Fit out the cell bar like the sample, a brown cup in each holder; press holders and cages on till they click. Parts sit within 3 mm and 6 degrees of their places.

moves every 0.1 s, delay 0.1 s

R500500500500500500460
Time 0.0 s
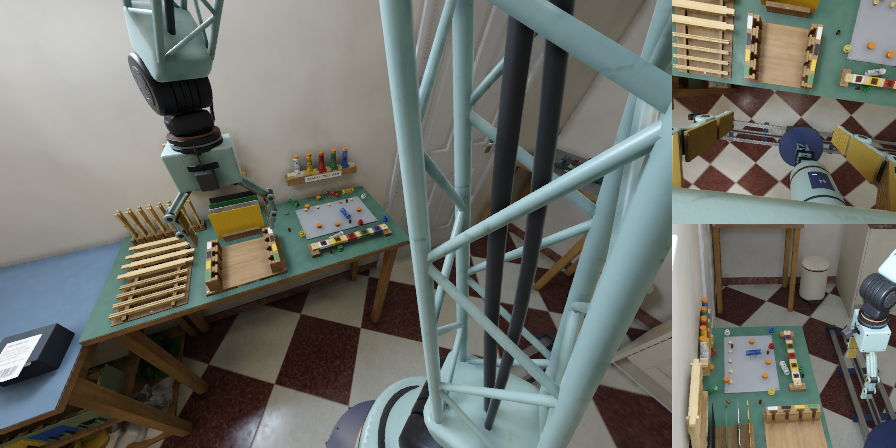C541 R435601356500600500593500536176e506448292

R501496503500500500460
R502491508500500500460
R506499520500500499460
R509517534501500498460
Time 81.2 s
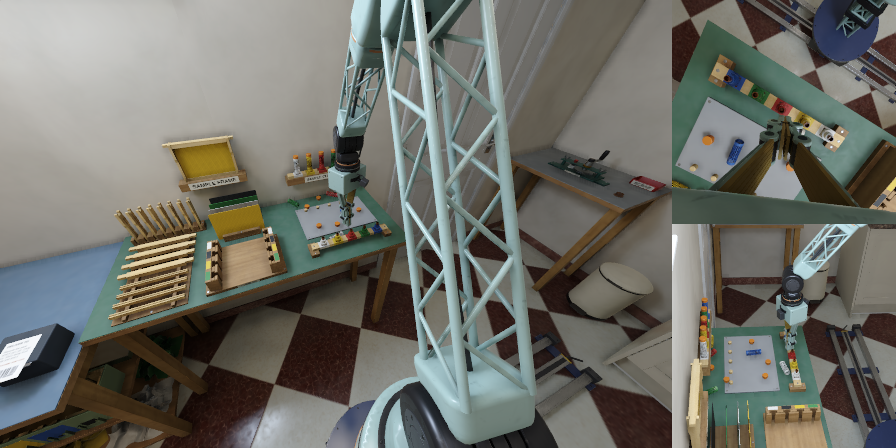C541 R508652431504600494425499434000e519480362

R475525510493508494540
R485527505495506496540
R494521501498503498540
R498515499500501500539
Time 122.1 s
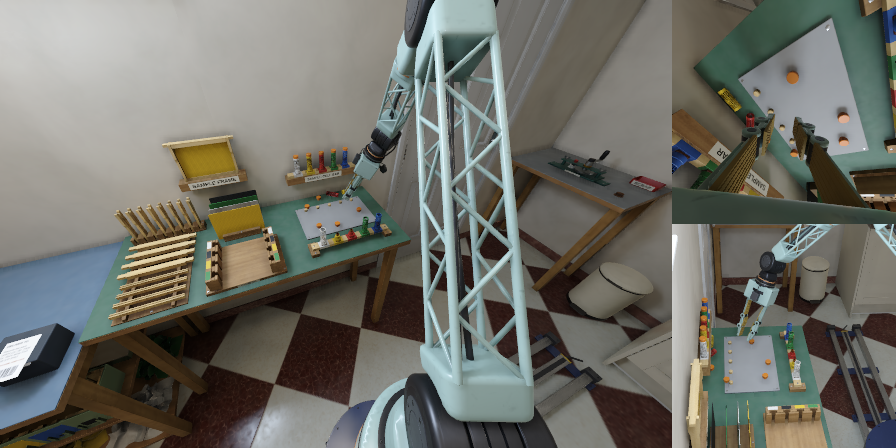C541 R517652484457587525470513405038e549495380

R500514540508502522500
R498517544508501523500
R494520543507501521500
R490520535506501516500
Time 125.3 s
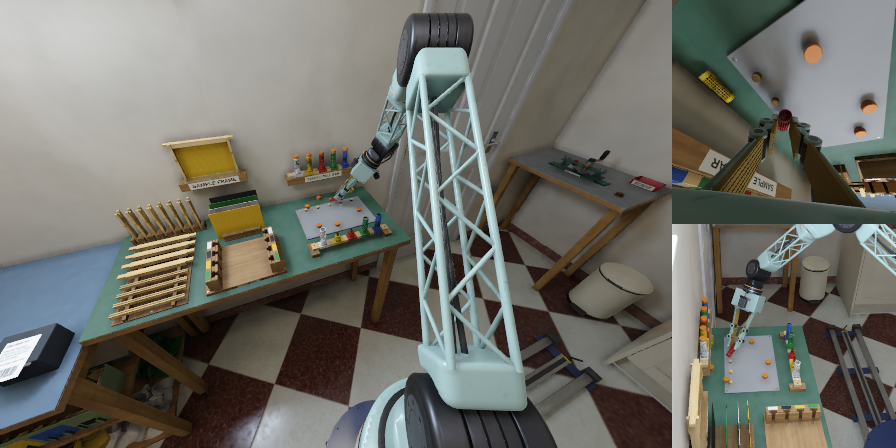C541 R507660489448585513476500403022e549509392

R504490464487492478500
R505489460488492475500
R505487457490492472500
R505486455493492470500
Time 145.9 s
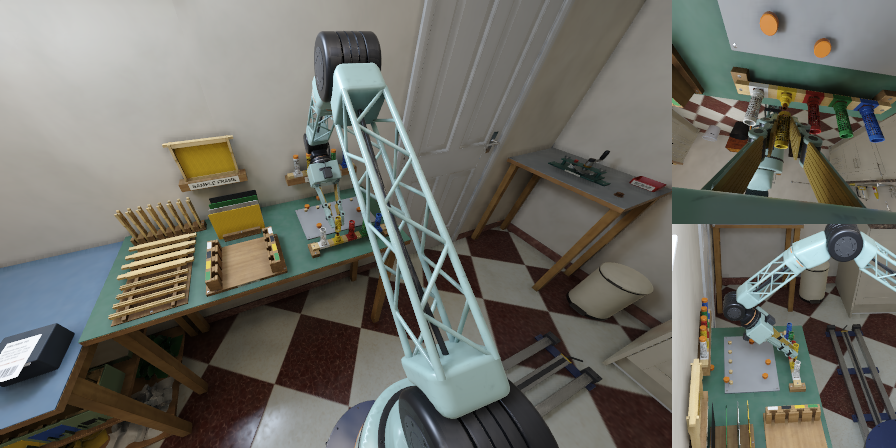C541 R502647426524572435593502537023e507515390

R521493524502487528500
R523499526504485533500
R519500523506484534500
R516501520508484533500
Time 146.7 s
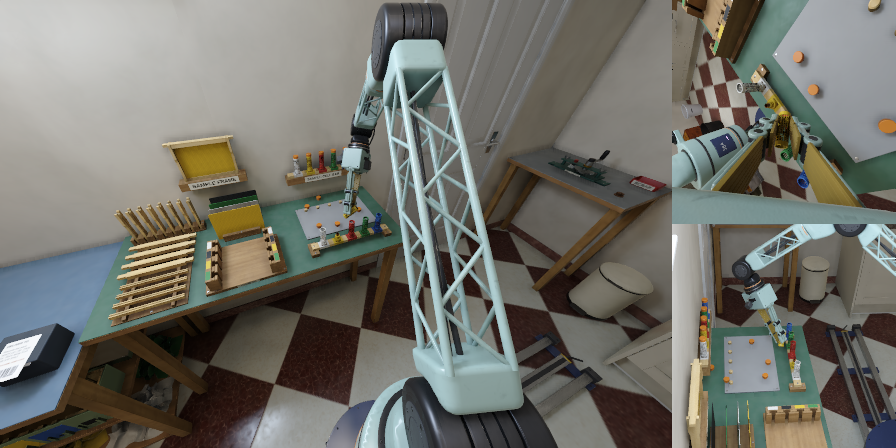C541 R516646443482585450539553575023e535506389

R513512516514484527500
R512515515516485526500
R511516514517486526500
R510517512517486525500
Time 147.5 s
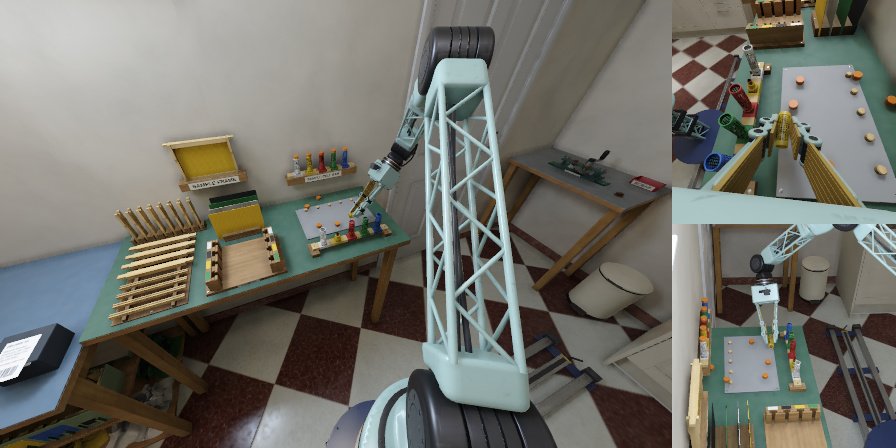C541 R526660454440575471469512594023e562514394

R504522505507497508500
R501515501
R500511500
R500509500
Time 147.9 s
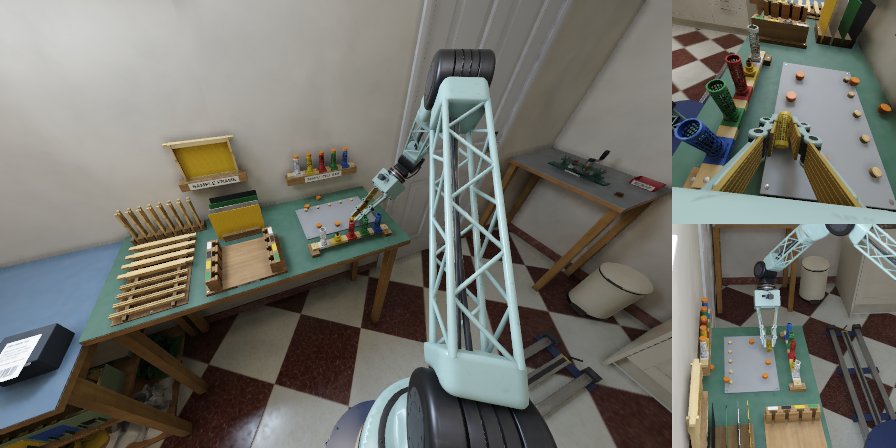C541 R527668456433570475464500593023e569523398

R500506500
R500504500
hold
hold
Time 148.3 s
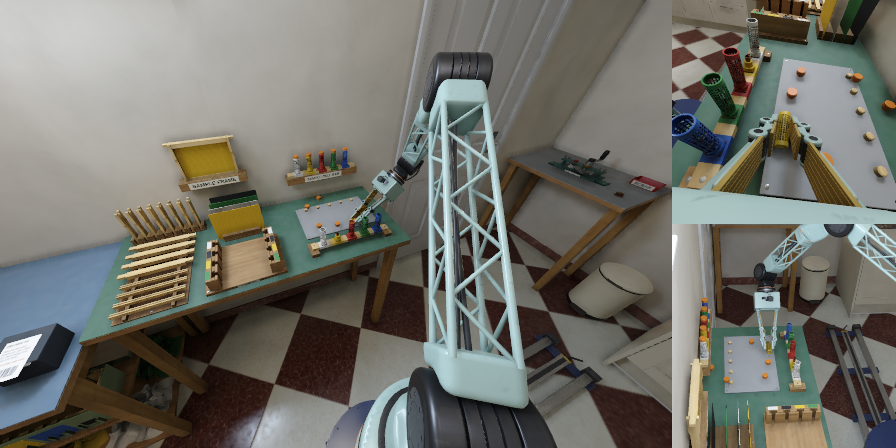C541 R528671456434571475464500593023e569524399

R500500500500500500510
hold
hold
hold
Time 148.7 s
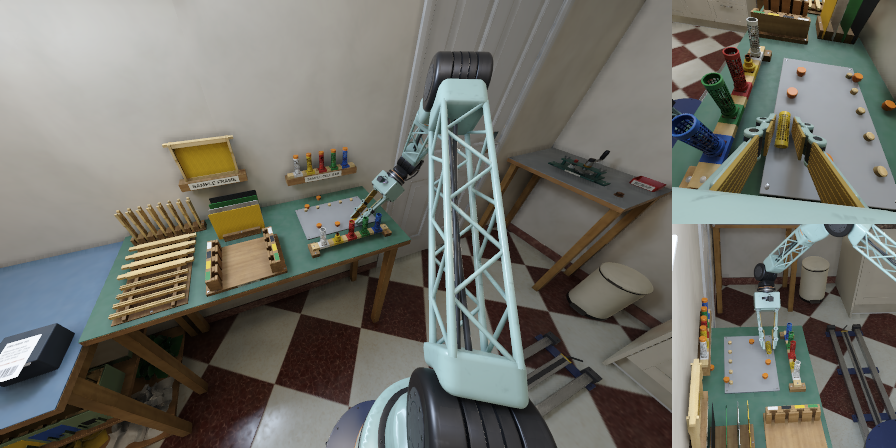C541 R528671456434571475464500593033e569524399

R500498500500500499500
R499489499501500496500
R496482499504500491500
R493484497507500482500
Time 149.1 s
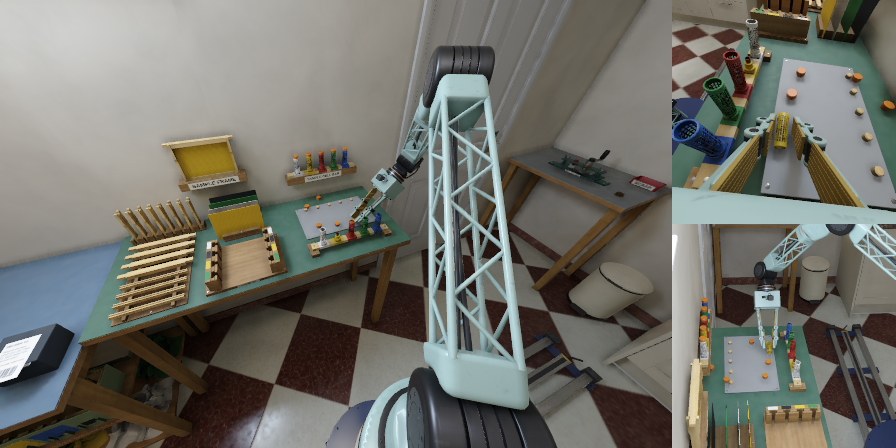C541 R527667456438575477464500593033e566518395

R491492496510500473500
R490496496512499468500
R491497496512499467500
R492498498511499470500
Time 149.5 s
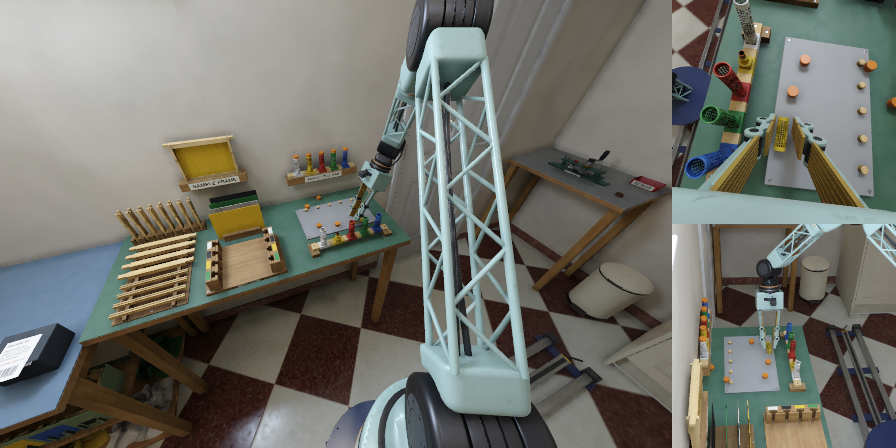C541 R524665455468594488465500594033e551502386

R493498498510499474500
R494498498509499477505
R493499498508500478500
R493499499508500479500
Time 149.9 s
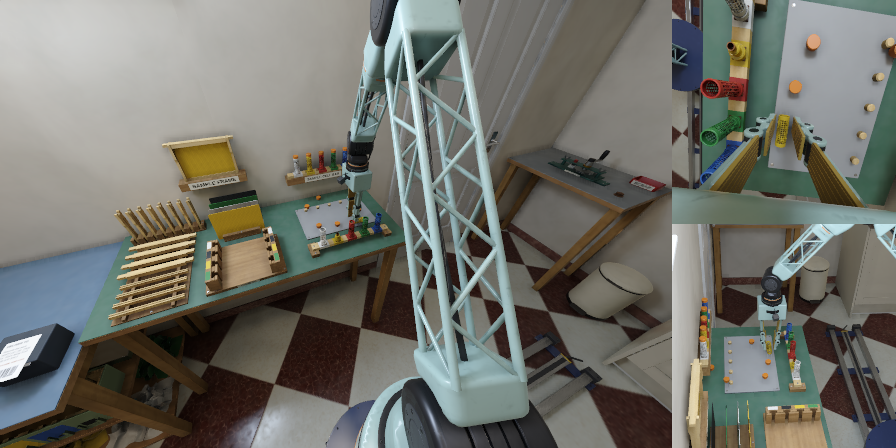C541 R521664453502600501464500593037e531491376

R494500499508500479500
R494499498507500479500
R493499498508500479500
R493499498508499478500
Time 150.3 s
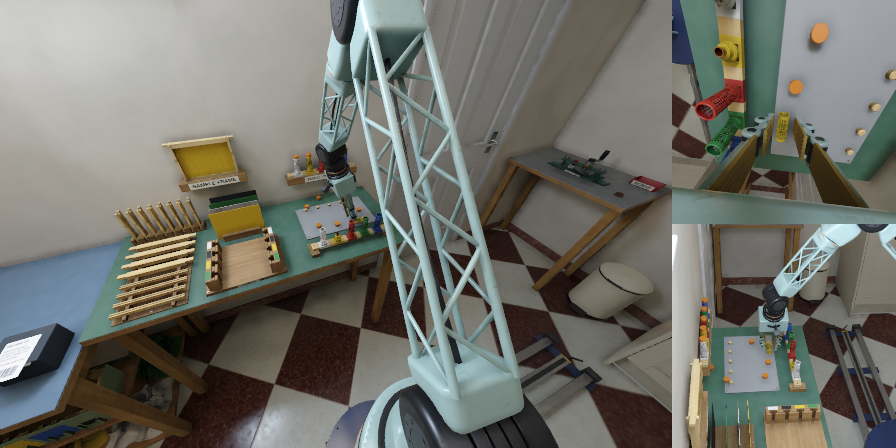C541 R518663453529595511465500594038e515490372

R493499497509499475500
R492499498511500471500
R490499498513500468500
R488498498513500467500
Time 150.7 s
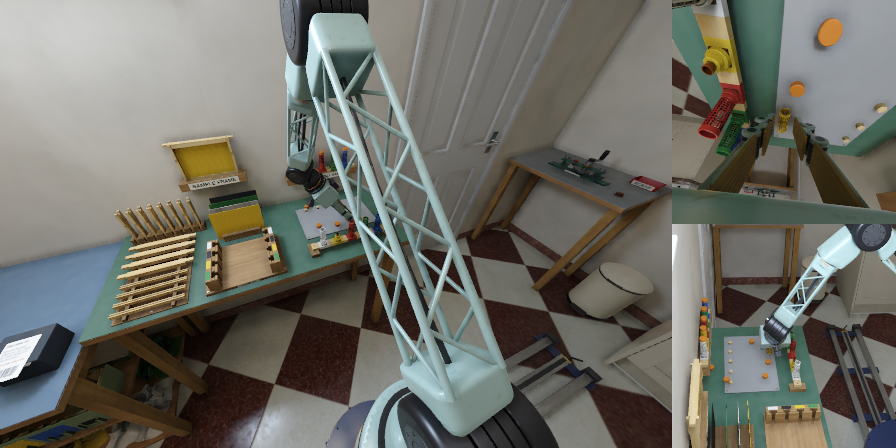C541 R515663451564573524464500593038e488502373

R493502499511500474500
R501506502507500483500
R506505502504500491500
hold
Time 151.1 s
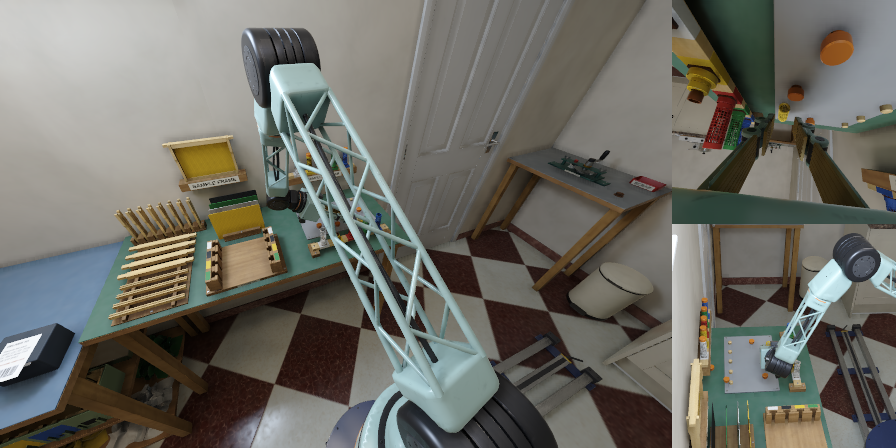C541 R514664451580551530465500594038e474516377

hold
hold
hold
hold
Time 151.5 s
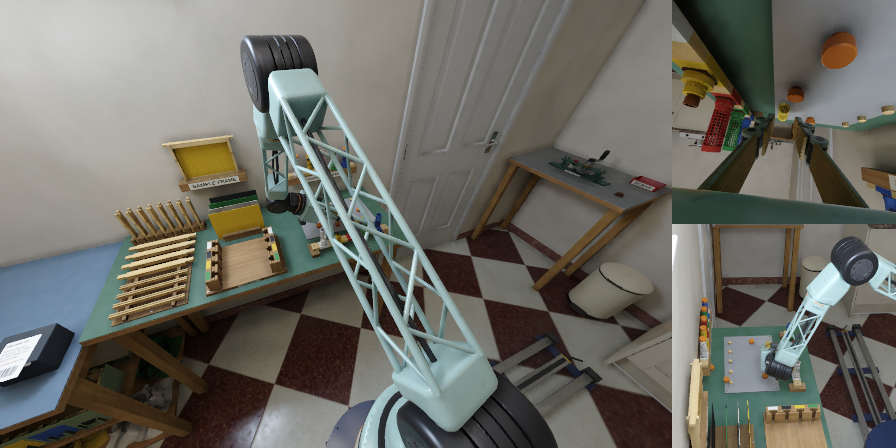C541 R514664451581550531465500594038e473517378

R511507503
R521512505
R525515507
R520513507
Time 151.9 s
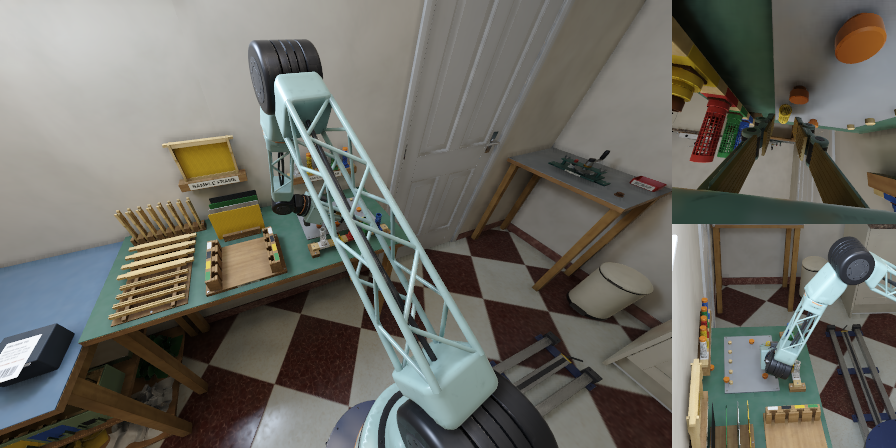C541 R520668452581550530465500594038e476519380

R515510506500499500500
R510506504500499500474
hold
hold
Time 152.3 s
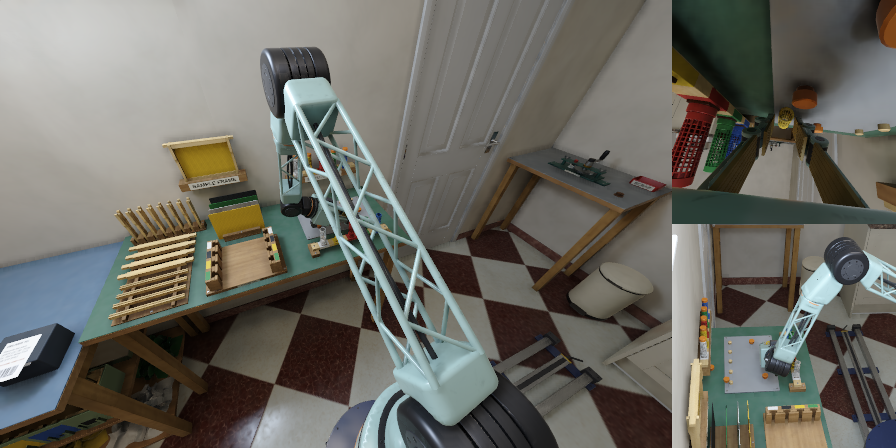C541 R526671455581550531464500593038e480522384

R500500500
hold
hold
R499498499
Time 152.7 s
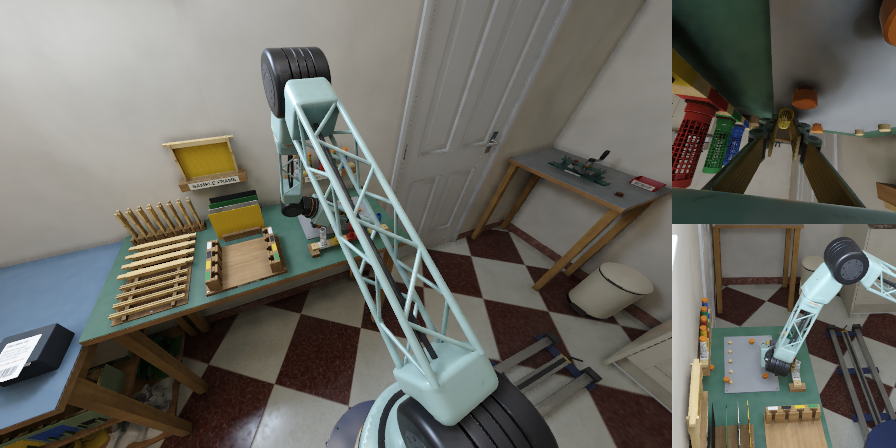C541 R526671455581550531464500593022e480522384

R495490498
R490480496499500502500
R486474494496501509500
R485472493493501516500
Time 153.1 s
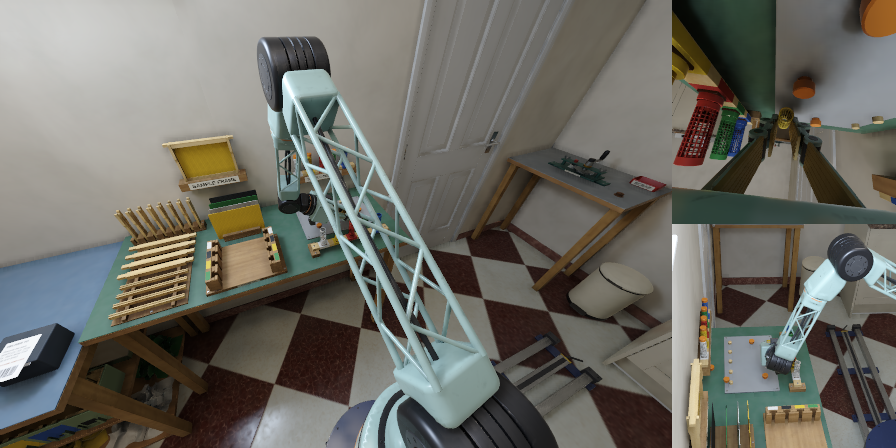C541 R522664453578554531464500593022e481513379

R486472492491501522500
R487474492489501526500
R489475491488500527500
R491477490489500527500
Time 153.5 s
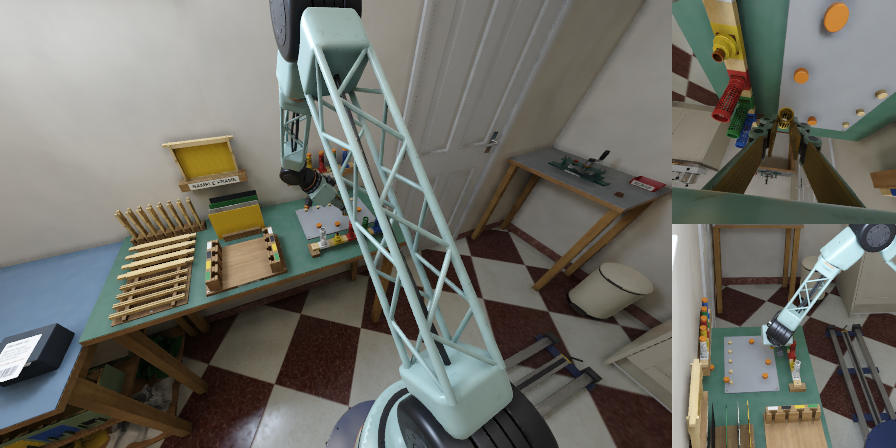C541 R517654450560577523464500593022e492496370

R492479489490501526500
R493482487490501524500
R494485484490500523500
R495487482491500523500
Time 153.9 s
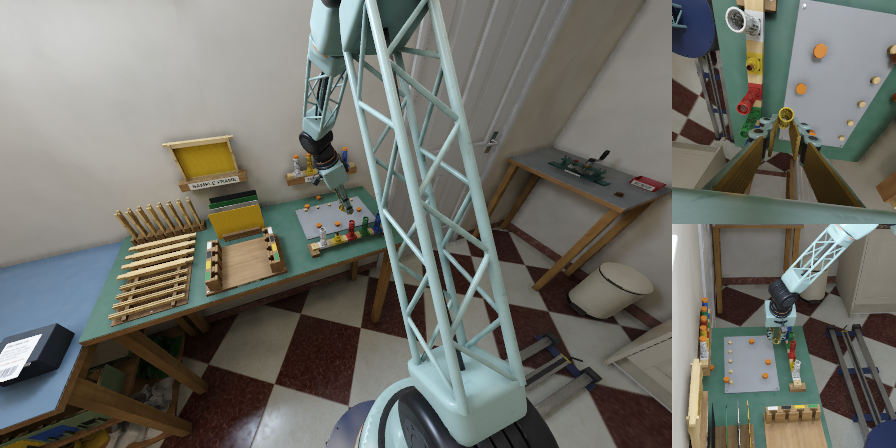C541 R513645443527596510464501593022e514478358

R495490481491500523500
R494494479490500523500
R493496478490501523500
R493499476490501524500
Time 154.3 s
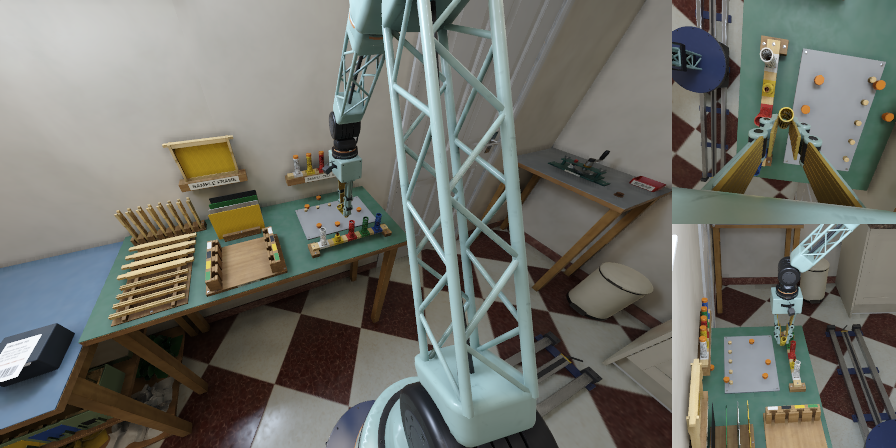C541 R511642436500600500464500593022e524473355

R493501474489500525500
R493504475489500526500
R494513479490500524500
R495522484492500520500
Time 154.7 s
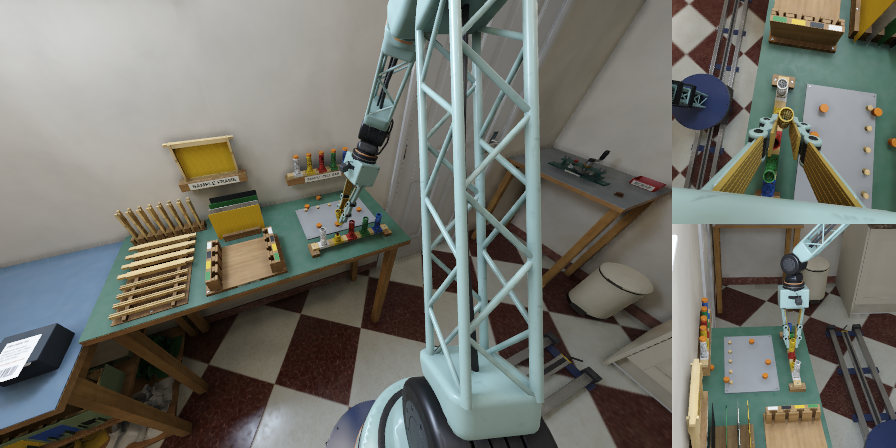C541 R507644424464592486464500593022e540476360

R497523491495500512500
R499517497498500505500
R500509499
hold
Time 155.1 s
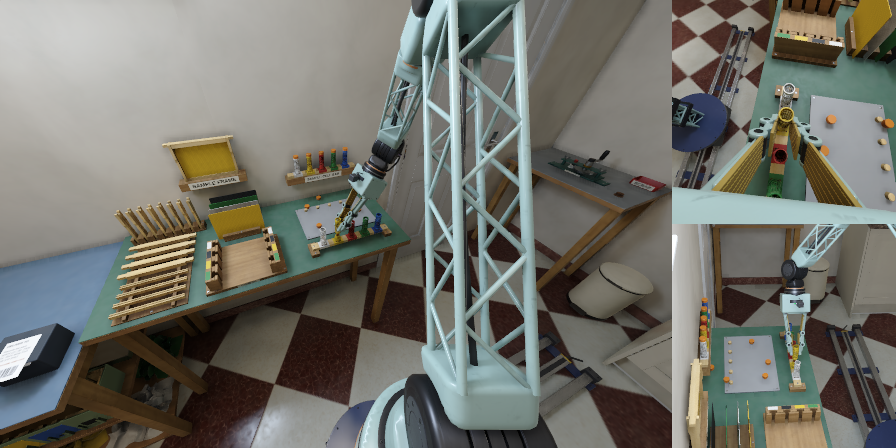C541 R507651421453587482464500593022e545482368

R500500500500500500500
hold
hold
R500505500
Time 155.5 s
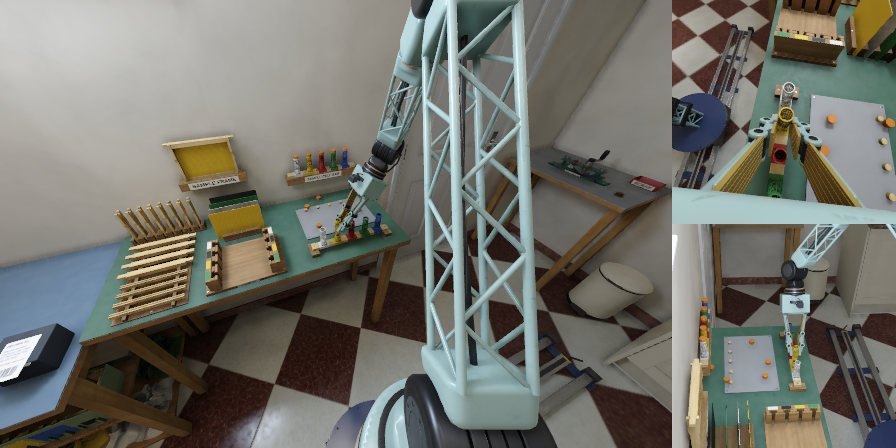C541 R507651422453587482464500593022e545482368

R500510500
R500511500
R500509500
R500506500
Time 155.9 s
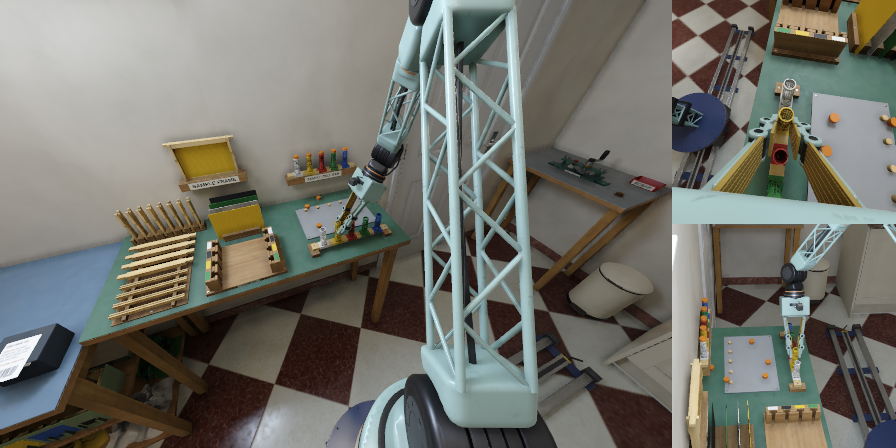C541 R507655422453586482464500593022e545484370

R499504500
R500504499
R500507499
R499511500
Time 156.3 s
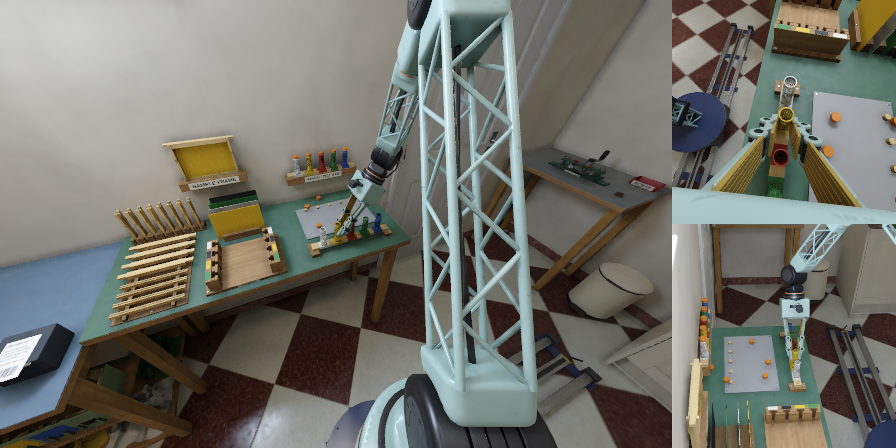C541 R506658422453587482464500593022e545486372

R499514499
R498512499
R498510499
R499504500
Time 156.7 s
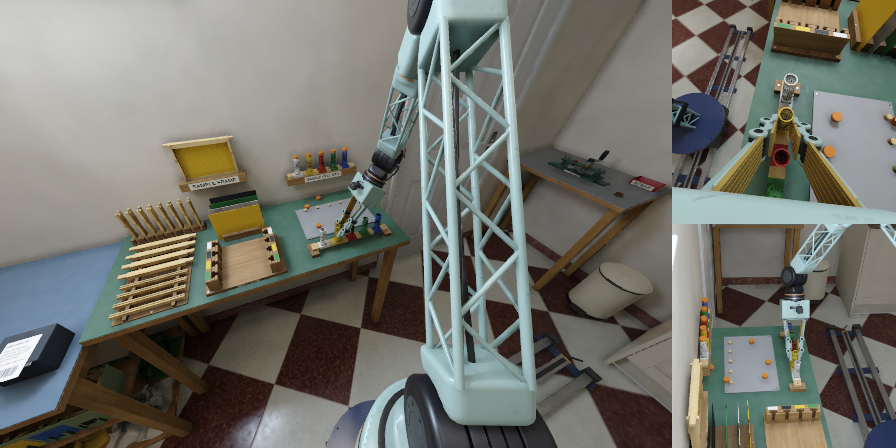C541 R506659422452586482464500593022e546487373

R501498500
R501497500
hold
hold
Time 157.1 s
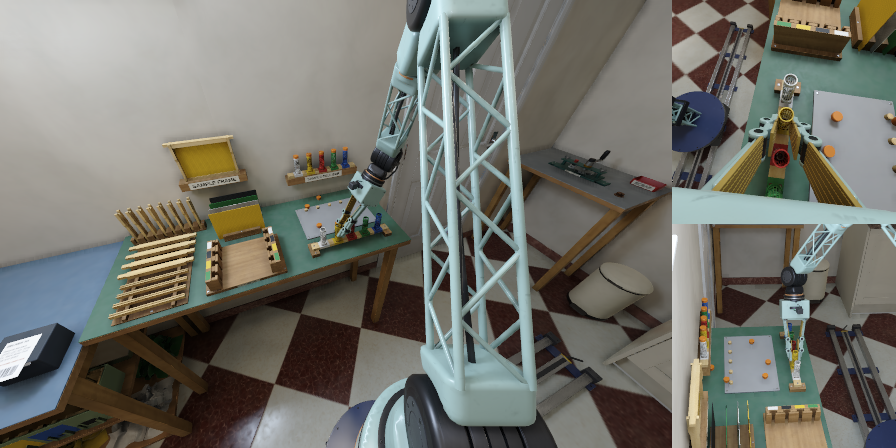C541 R506658422453587482464500593022e545486372

R501497500500500500510
hold
hold
hold
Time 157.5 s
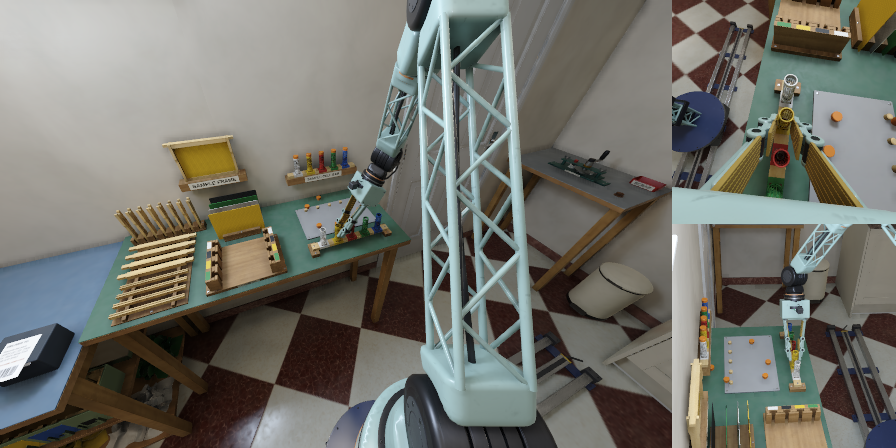C541 R507658422453587482464500593033e545486372

hold
hold
R503495501
R508486503
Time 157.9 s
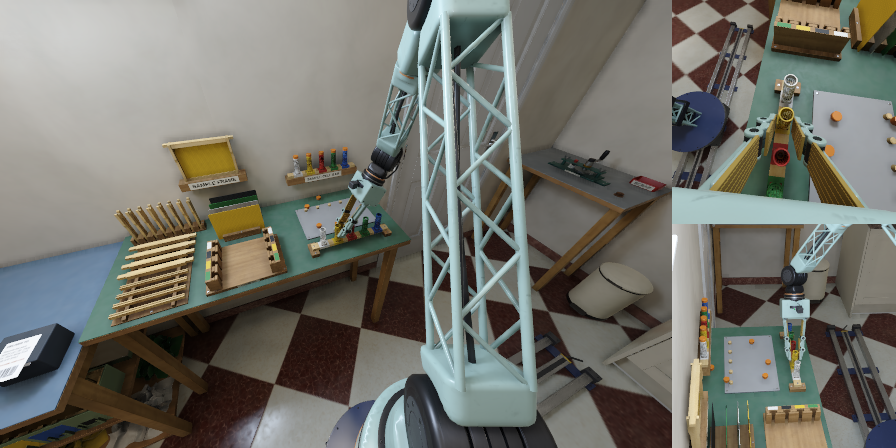C541 R507657422453587482464500593032e545485371

R514472507498501496500
R519460511496503490500
R507465517494505485507
R483485524495507481500
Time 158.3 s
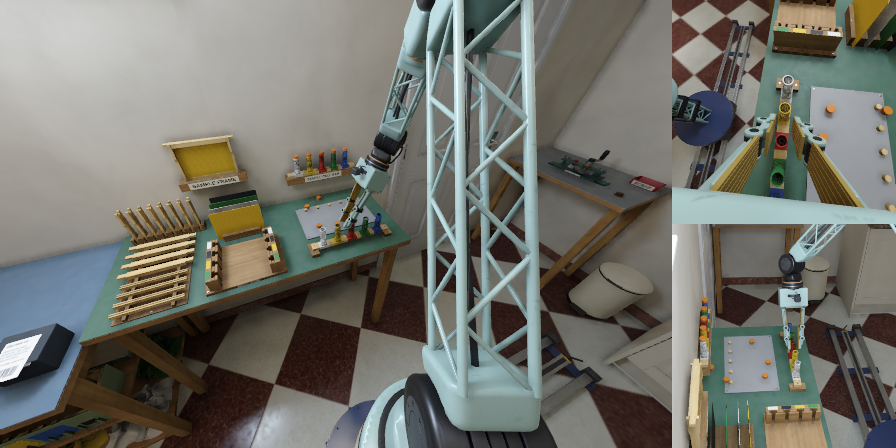C541 R513644425461590481468506594032e546480366

R462505530497508479500
R452515530501509479500
R450519530507511481500
R451523529513511484500
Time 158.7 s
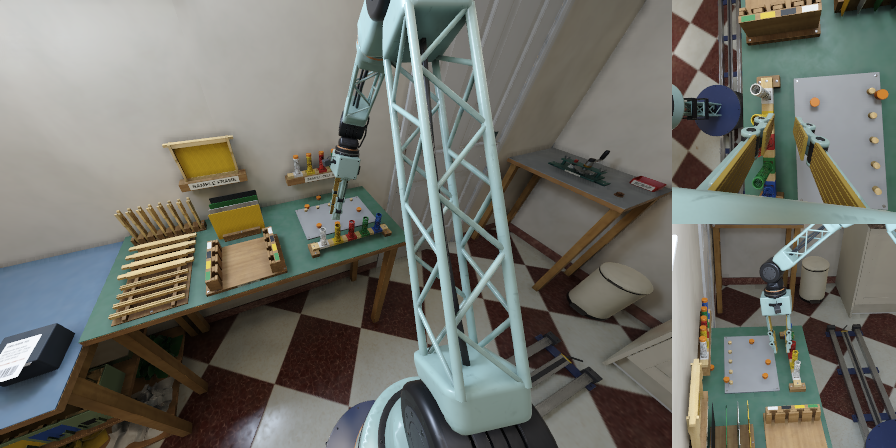C541 R498646437485597481483517597039e528483367

R459524524515509488500
R470527516513507493500
R483528509509504496500
R492523504
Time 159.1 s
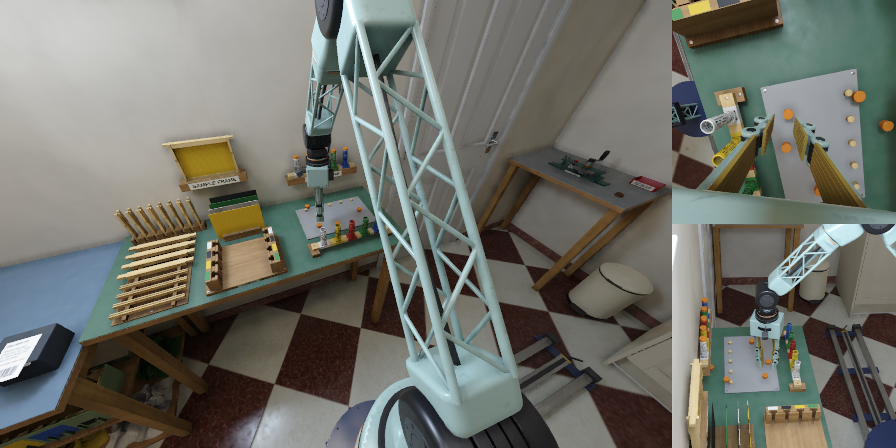C541 R483657446500600497497503600039e509489369

R497515502
R500508501502500501500
hold
hold
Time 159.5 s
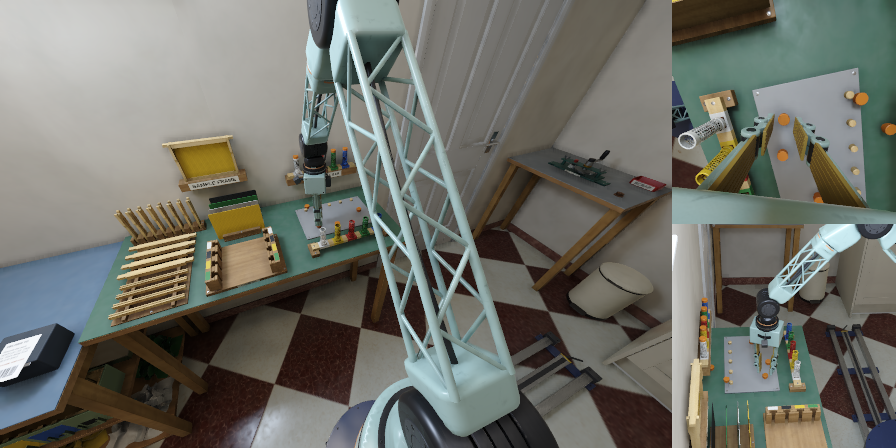C541 R481663447501600500498500600039e506491371

R499506500
R499512500
R499515500
R500513500
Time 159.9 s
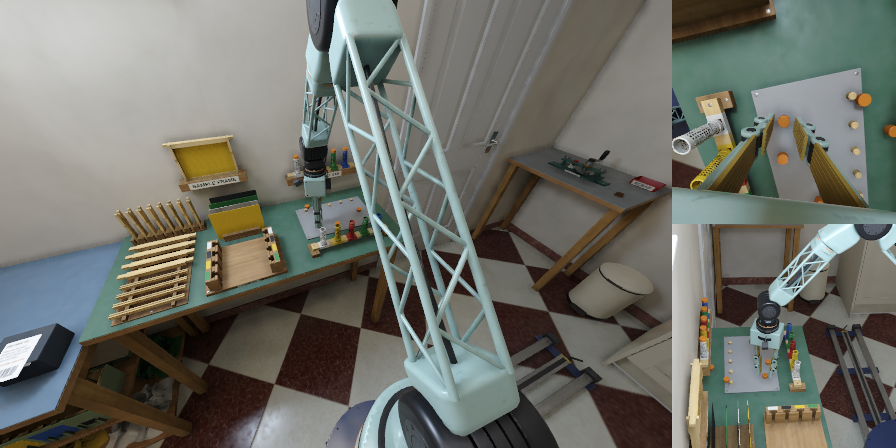C541 R481667447501600500498500600039e505494373

R500510500
R500507500500500500475
hold
hold
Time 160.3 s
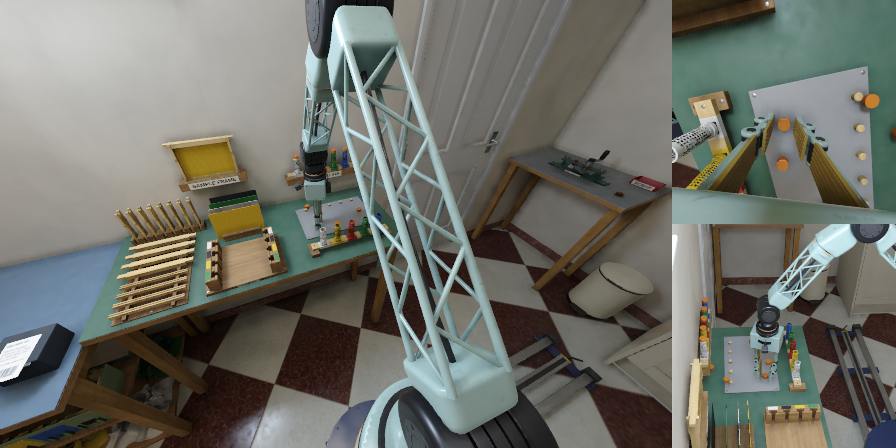C541 R481670447501600500498500600034e505495374

hold
hold
hold
R500498500
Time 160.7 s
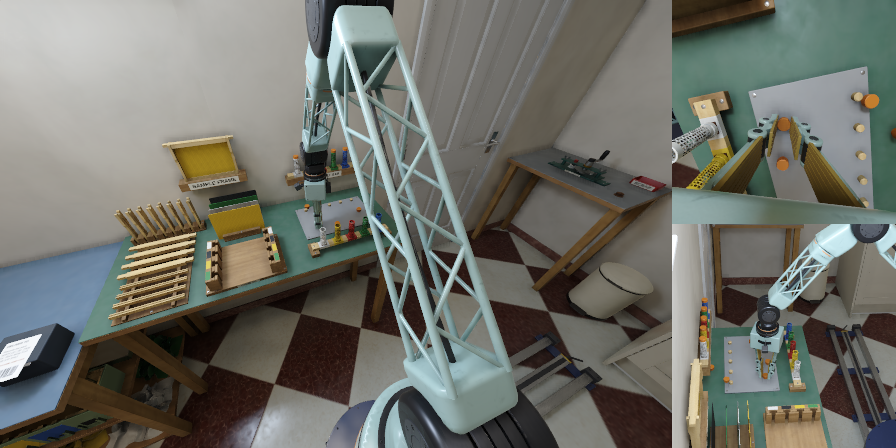C541 R481670447501600500498500600024e505495374

R501489500500501500500
R501477498500503500500
R503464489500512500500
R504457479500523500500
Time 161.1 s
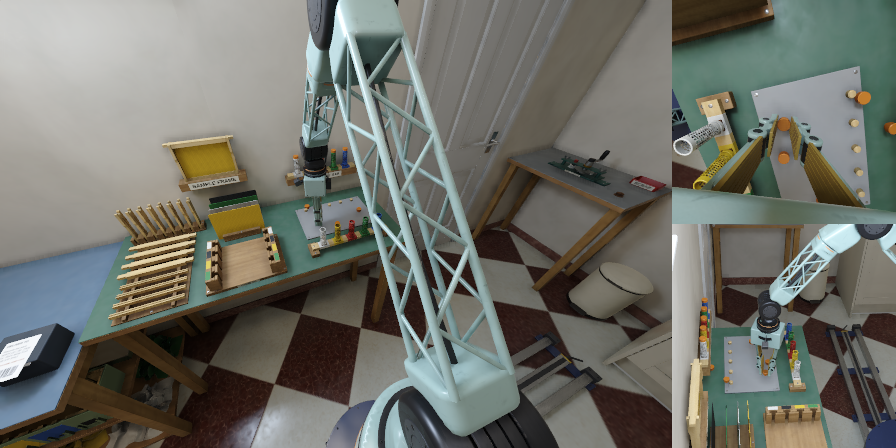C541 R482661445500600501506499600024e507489368

R507457465499531500500
R509461455498536500500
R510466452498536500500
R510469455498533500500
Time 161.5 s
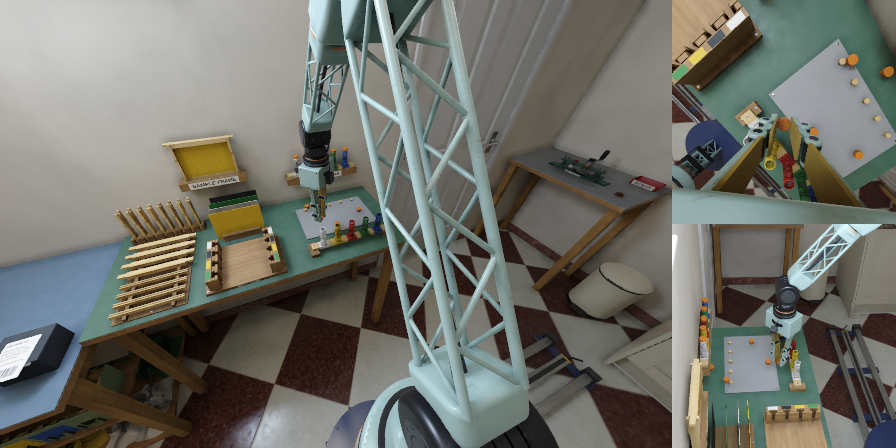C541 R485645431500600503548498588024e510476355

R508481462497526500500
R507492468496517500500
R504506481497509500500
R501512493
